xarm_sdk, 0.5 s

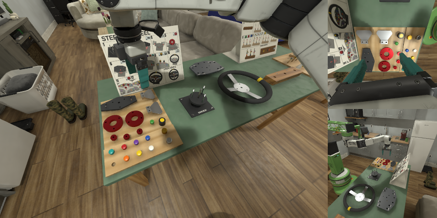R 861 122 206, 0 0 -100, -98 -20 0, 94. Base. Camera 512 166 442, 58 -24 -78, -39 -92 0
arm.set_servo_cartesian([861.4, 121.5, 205.9, 179.9, -0.1, -78.7])
arm.set_gripper_position(850)
base.move(0.0, 0.0, 0.0)

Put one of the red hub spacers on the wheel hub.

arm.set_servo_cartesian([838.0, 172.8, 90.6, 180.1, 0.2, -64.5])
base.move(0.3, -0.2, 0.0)
